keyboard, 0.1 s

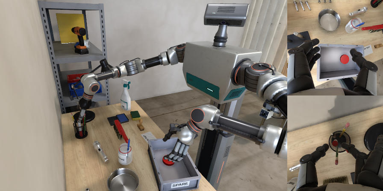R -389 606 912, -39 92 -10, -26 0 97, 33, tips 0 -26 145, 23 102 129, 0 24 147, -23 99 132. L 123 534 577, -57 82 9, -11 -19 98, 83, tips 0 51 145, 23 -49 147, 0 -50 147, -23 -49 147. Base. Camera 757, 1 43 90, 100 -3 0

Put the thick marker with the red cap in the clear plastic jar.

R> a2 f5 s1
